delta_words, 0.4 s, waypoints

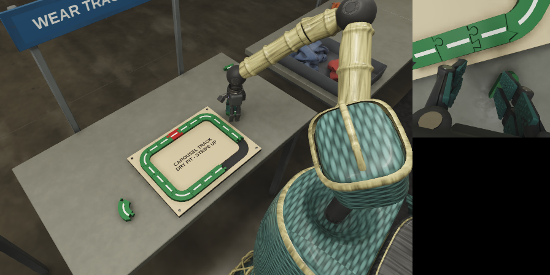R 129 1022 976, 0 100 -1, -17 1 98, 57. Base. Camera 1090, 0 78 63, 100 0 0

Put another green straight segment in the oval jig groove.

R right 16 down 12 away 63 cw 9 B500500500
